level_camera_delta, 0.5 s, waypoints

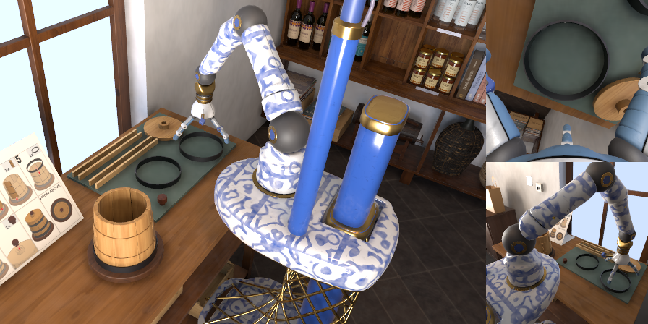R -56 971 1417, 0 100 1, -88 0 48, 142, tips 0 -108 128, 93 54 130, -93 54 130. Base. Camera 1049, 6 61 79, 99 -10 0

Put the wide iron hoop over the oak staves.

R501519497500500499500t500503503i496498502m505497503 B500500500
